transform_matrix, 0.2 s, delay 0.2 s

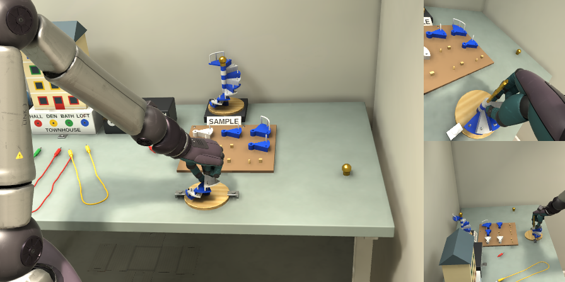R 526 104 865, 12 19 -97, 95 -30 6, 0, tips 15 37 124, 16 57 125, 6 45 63, -10 43 56, -22 42 51. Base. Camera -50 -759 1549, 50 71 -50, 79 -61 -8
matrix: 0.277 0.953 0.119 0.526 0.936 -0.296 0.189 0.104 0.216 0.059 -0.975 0.865; gripper: 0.000; thumb: 0.015 0.037 0.124; index: 0.016 0.057 0.125; middle: 0.006 0.045 0.063; ring: -0.010 0.043 0.056; little: -0.022 0.042 0.051
base: 0.000 0.000 0.000

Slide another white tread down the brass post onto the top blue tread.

matrix: 0.277 0.954 0.119 0.526 0.936 -0.296 0.189 0.105 0.216 0.059 -0.975 0.865; gripper: 0.002; thumb: 0.015 0.035 0.124; index: 0.016 0.059 0.125; middle: 0.006 0.045 0.062; ring: -0.010 0.041 0.056
